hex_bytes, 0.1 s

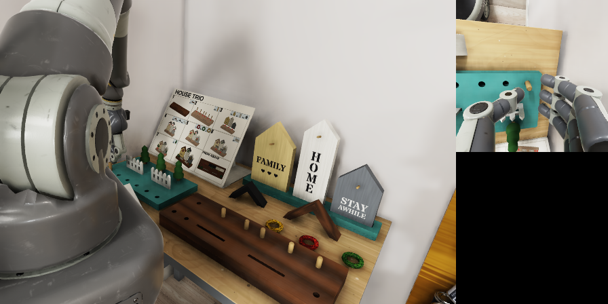R -375 406 902, -16 98 11, -78 -19 60, 26, tips 0 -26 176, 30 23 178, 0 23 178, -30 23 178. Base. Camera 492, 3 38 93, 100 -8 0

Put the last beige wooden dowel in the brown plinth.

7FF7F2834800800800D798008218008007EC8008007DF8008007ED801800800800
